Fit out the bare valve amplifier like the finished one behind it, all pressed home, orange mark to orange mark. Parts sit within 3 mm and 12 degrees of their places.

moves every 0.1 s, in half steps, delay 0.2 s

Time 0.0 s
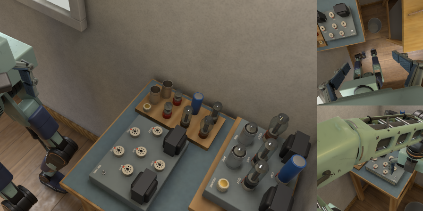C551 R432630337499600500454500411138e374533397

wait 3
Re491500491
hold
Re490502490
hold
hold
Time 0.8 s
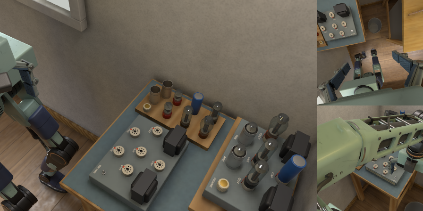C551 R432630337499600500454500411138e373533396

hold
hold
B501501502
B503506508
B506514517
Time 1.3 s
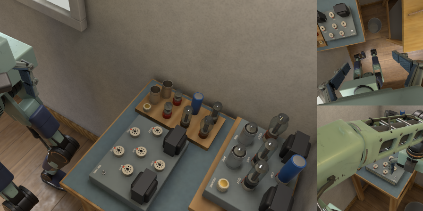C551 R432630337499600500454500411138e372534395

B509522527
B512527535
B514531539
B515533542
